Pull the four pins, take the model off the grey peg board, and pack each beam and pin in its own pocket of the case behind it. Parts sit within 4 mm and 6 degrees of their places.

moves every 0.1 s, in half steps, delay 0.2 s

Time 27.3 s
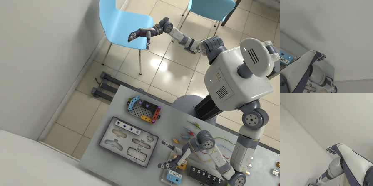C568 R517754427461511409409485537096t515488623i521606624m504606625r487607622l472604602e619810463 L545756268404519520512465593096t515512623i521394624m504394625r487393622l472396602e646787242

hold
R500496500 L500496500
R500488500e500488500 L500488500e500488500
R500474500e501474498 L500474500e502474501
R500462500e502460499 L500462500e502460501
R500452500e499454502 L500452500e498454499
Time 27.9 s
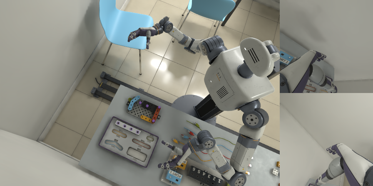C568 R517753427461511409409485537096t515488623i521606624m504606625r487607622l472604602e619809463 L545755268404519520512465593096t515512623i521394624m504394625r487393622l472396602e646787242

R500444500e494450507 L500442500e492450500
R500446500e495452505 L500446500e494452500
R500454500e499454502 L500454500e498454499
R500458500e501458498 L500460500e502458501
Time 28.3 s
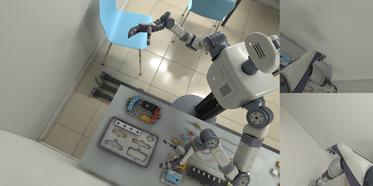C568 R517742427461511409408485537096t515488623i521606624m504606625r487607622l472604602e618800463 L545744268404519520512465593096t515512623i521394624m504394625r487393622l472396602e646777242

R500458500e501458498 L500458500e502458501
R500456500e501456498 L500456500e500456500
R500454500e500454500 L500454500e500454500
R500454500e500454500 L500454500e500454500
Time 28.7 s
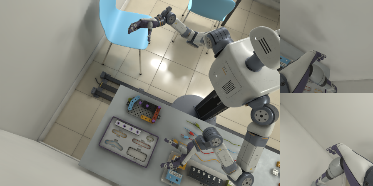C568 R517733427461511409408485537096t515488623i521606624m504606625r487607622l472604602e618791463 L545735268404519520512465593096t515512623i521394624m504394625r487393622l472396602e645768242

R500456500e500456500 L500456500e500454500
R500458500e500458500 L500458500e500456500
R500458500e500458500 L500458500e500458500
R500458500e500458500 L500458500e502458501
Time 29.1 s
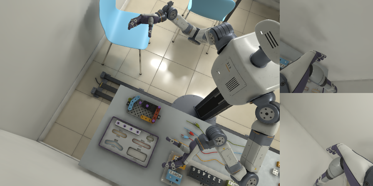C568 R517724427461511409408485537096t515488623i521606624m504606625r487607622l472604602e618782464 L545726268404519520512465593096t515512623i521394624m504394625r487393622l472396602e645759242

R500462500e505458497 L500462500e504460501
R500472500e508464492 L500472500e510462501
R500486500e508478494 L500486500e508478500
hold
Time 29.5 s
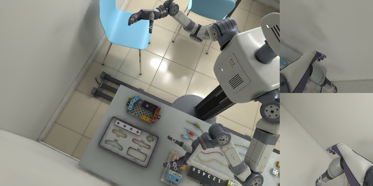C568 R517715427461511409409485537096t515488623i521606624m504606625r487607622l472604602e618773463 L545717268404519520512465593096t515512623i521394624m504394625r487393622l472396602e645750242

R500500500 L500500500
hold
hold
hold
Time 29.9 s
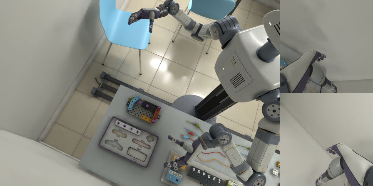C568 R517715427461511409409485537096t515488623i521606624m504606625r487607622l472604602e619770463 L545717268404519520512465593096t515512623i521394624m504394625r487393622l472396602e647747242

B501499501
B506494507
B514486517
B524476529
B531466538
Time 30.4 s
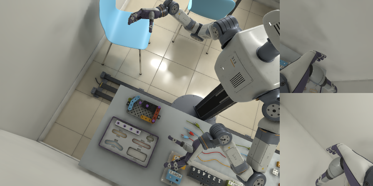C568 R516714426462511408408485537096t515488623i521606624m504606625r487607622l472604602e617770463 L545716268404519519512465593096t515512623i521394624m504394625r487393622l472396602e646747242

B536459545
B539454550
B539450553
B536450551
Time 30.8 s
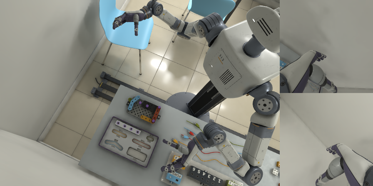C568 R494714418471511405405485527096t515488623i521606624m504606625r487607622l472604602e591770466 L540716264402519509502465594096t515512623i521394624m504394625r487393622l472396602e644747249

B530455546
B524460540
B517469531
B511480520
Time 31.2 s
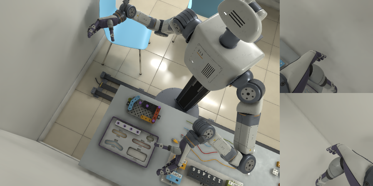C568 R464715406487511402402485512096t515488623i521606624m504606625r487607622l472604602e554770468 L533717261402519494487465593096t515512623i521394624m504394625r487393622l472396602e639747262

B504491509
hold
hold
hold
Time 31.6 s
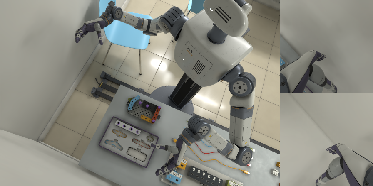C568 R453715401493511401401485505096t515488623i521606624m504606625r487607622l472604602e538770468 L532717261403519487481465592096t515512623i521394624m504394625r487393622l472396602e637747269

hold
hold
hold
hold
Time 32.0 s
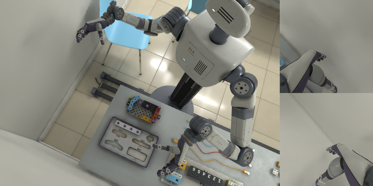C568 R455714400493511401401485505096t515488623i521606624m504606625r487607622l472604602e539770468 L533716260403519487481465592096t515512623i521394624m504394625r487393622l472396602e637747269

hold
hold
hold
E504501
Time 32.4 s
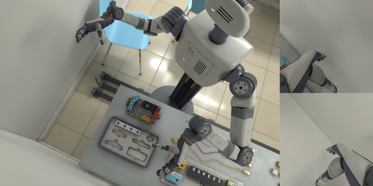C568 R454714401493511401401485505096t515488623i521606624m504606625r487607622l472604602e539770468 L533716260403519487481465592096t515512623i521394624m504394625r487393622l472396602e637747269

E514502
E522504
E521504
hold
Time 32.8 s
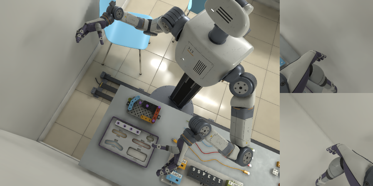C568 R454714401493511401401485505096t515488623i521606624m504606625r487607622l472604602e539770468 L533716260403519487481465592096t515512623i521394624m504394625r487393622l472396602e637747269

hold
hold
hold
hold
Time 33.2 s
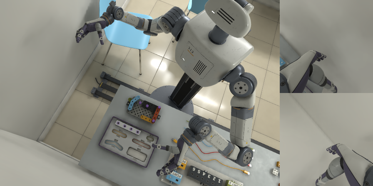C568 R454714401493511401401485505096t515488623i521606624m504606625r487607622l472604602e539770468 L533716260403519487481465592096t515512623i521394624m504394625r487393622l472396602e637747269

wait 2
Ri499500500m500496500
Ri497500500m500476497r500484501l500495502
Ri496500500m501450480r500456492l502471507
Ri495500500m502446456r502439465l506443491
Rm502467457r503454448l507443463
Rm501489475r502480459l505468453
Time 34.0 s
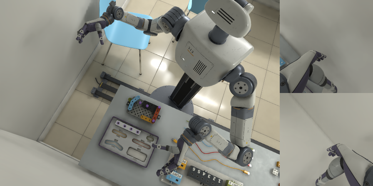C568 R454714401493511401401485505088t515488623i518605624m504578620r487585622l472594606e539770468 L533716260403519487481465592096t515512623i521394624m504394625r487393622l472396602e637747269

Rm500498493l501494470
Rm500499495l500500490
Rr500500498l500500498
Rr500500498l500500498
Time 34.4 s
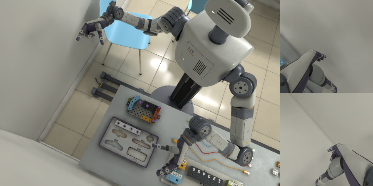C568 R454714401493511401401485505072t515488623i515605624m506544579r490540570l479538564e539770468 L533716260403519487481465592096t515512623i521394624m504394625r487393622l472396602e637747269

Rr500500498l500501497
Rr500500498
hold
Rr500501499
hold
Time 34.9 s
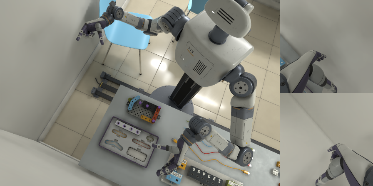C568 R454714401493511401401485505072t515488623i515605624m506544574r490540567l478539559e539770468 L533716260403519487481465592096t515512623i521394624m504394625r487393622l472396602e637747269

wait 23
Rt500501501i500498501
R504502495497496495500t500512502i500483502
R509506492494492492500t500512501
R513508487490488487500t500513501i500488500
R517512486487486481500i500491499
R521512481485482477500i500489500
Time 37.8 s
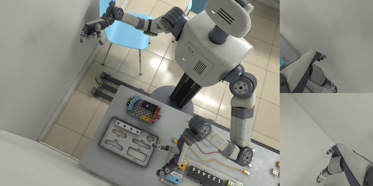C568 R455715400496509400401488503057t515496624i515591626m506544574r490540566l478539559e539770468 L533716260403519487481465592096t515512623i521394624m504394625r487393622l472396602e637747269

R524514481482480475500t500503498i500488500
R524512484482480472500t500507499i500488500
R523512485480480471500t500510500i500489500
R523510488482480469500t500511500i500495500
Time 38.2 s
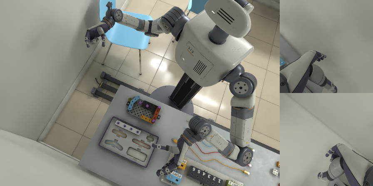C568 R460717396508498400400503492041t515504625i515578626m506544574r490540566l478539559e541771467 L533716260403519487481465592096t515512623i521394624m504394625r487393622l472396602e637747269

R520510491482480469500t500511500i500496500
R519510493480482468500t500510500
R516510493480484468500t500503500
R515508494482486469500t500510498i501486497m500500499r500500498l501500499
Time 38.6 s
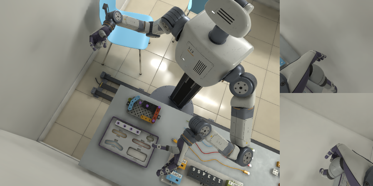C568 R465718394520481404405522476024t515517625i515569626m506544574r490540566l478539559e543772466 L533716260403519487481465592096t515512623i521394624m504394625r487393622l472396602e637747269

R513508497483486468500t500505500i500499500m500500501r500500499l501500500
R511508499481486466500t500511498i501491498m500500499r500500499
R508508499481486466500t499500501i499506501m500500501r500500501l500500501
R507508501483488465500
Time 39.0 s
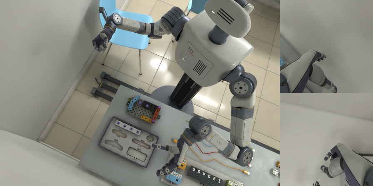C568 R468719393523461411417540461011t515527624i516562625m506544574r490540565l479539559e546773465 L533716260403519487481465592096t515512623i521394624m504394625r487393622l472396602e637747269

R506508502483488465500t500497501
R503508503483490465500
R500508503483492465500
R499508504483492465500
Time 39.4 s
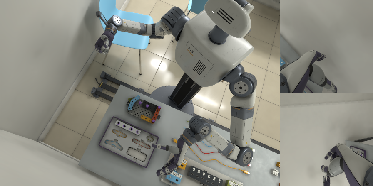C568 R470720393519445419433553448012t515527625i515566625m506544575r490540566l479539560e548774464 L533716260403519487481465592096t515512623i521394624m504394625r487393622l472396602e637747269

R498510506483492465500
R496512505484494463500
R496512505484494463500
R495512506484494463500
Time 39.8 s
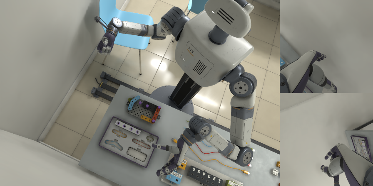C568 R469722395509433426449560439012t515527624i515566625m506544575r490540566l479539560e551775464 L533716260403519487481465592096t515512623i521394624m504394625r487393622l472396602e637747269

R492514506484494463500
R491514505485496464500
R491516505485496464500
R491518505487498463500
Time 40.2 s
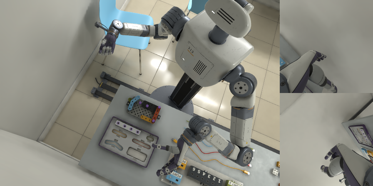C568 R467724396490424436471564429012t515527624i515566625m506544575r490540566l479539560e555774464 L533716260403519487481465592096t515512623i521394624m504394625r487393622l472396602e637747269

R489520504485498462500
R490520502485498462500
R490520502485498462500
R490522502488498461500
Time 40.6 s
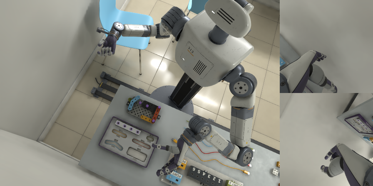C568 R464728397471423444489561422012t515527624i515566625m506544575r490540566l479539560e558774466 L533716260403519487481465592096t515512623i521394624m504394625r487393622l472396602e637747269

R490524500488498461500
R491526498489500463500
R493526496488500461500
R495526493488500461500
